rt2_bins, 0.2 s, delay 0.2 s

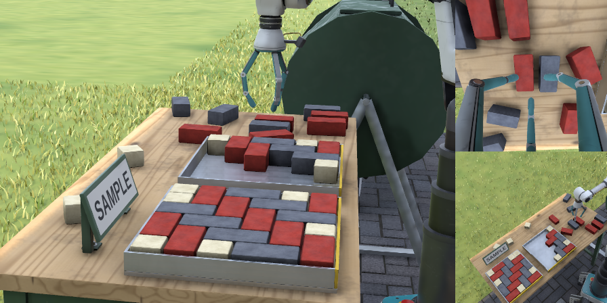R 409 -332 79, 0 1 -100, 79 61 0, 65, tips 0 -39 200, 34 20 200, -33 19 200. Base. Camera 905 1600 518, -19 -94 -28, -98 19 2

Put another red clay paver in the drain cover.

0 128 128 126 129 128 129 160 128 128 128 128 128 128 128 128 128 128 128 128
